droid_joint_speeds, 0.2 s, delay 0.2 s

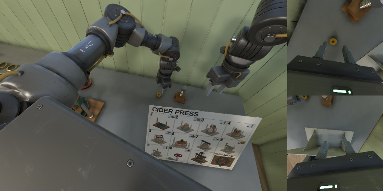R joints 116 9 -111 100 -69 22 141, 505 -78 291, 0 0 -100, 62 -78 0, 46. L joints 92 12 -121 77 -61 9 108, 579 151 84, -1 0 -100, -75 -66 1, 50. Torso joints 738. Base. Camera 114 33 682, 50 27 -82, 47 -88 0

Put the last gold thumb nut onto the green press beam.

[0.00, -0.01, 0.00, 0.00, 0.00, 0.00, 0.01, 0.58, -0.21, 0.06, -0.06, -0.08, 0.16, -0.16, -0.10, 0.55, -0.001, 0.000, 0.000, 0.00]
